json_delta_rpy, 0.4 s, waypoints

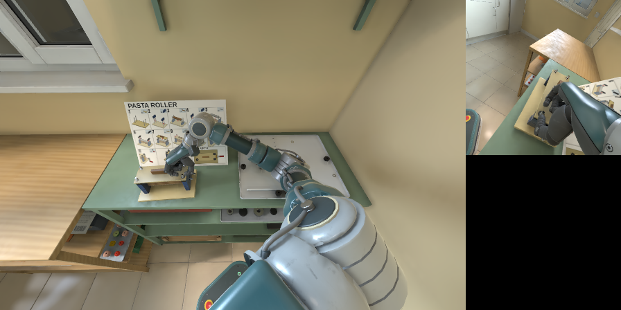R 480 -101 114, -20 12 -97, 56 83 -1, 10, tips 18 29 106, 18 64 108, 6 44 74, -10 40 65, -22 40 58. Base. Head -39 50. Camera 113 -52 618, 50 -40 -77, -63 -78 0

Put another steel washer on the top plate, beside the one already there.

{"arm": {"position": {"x": -4.1, "y": -6.7, "z": 24.1}, "rotation": {"roll": 0.1, "pitch": 0.1, "yaw": -3.5}, "thumb": {"thumb_x": 0.0, "thumb_y": 0.6, "thumb_z": 0.2}, "index": {"index_x": 0.0, "index_y": 1.0, "index_z": 0.0}, "middle": {"middle_x": 0.0, "middle_y": 0.1, "middle_z": 0.3}, "ring": {"ring_x": 0.0, "ring_y": 0.2, "ring_z": 1.3}, "little": {"little_x": 0.2, "little_y": -1.0, "little_z": 1.4}}, "base": {"forward": 0.0, "left": 0.1, "turn_left": 0.0}}
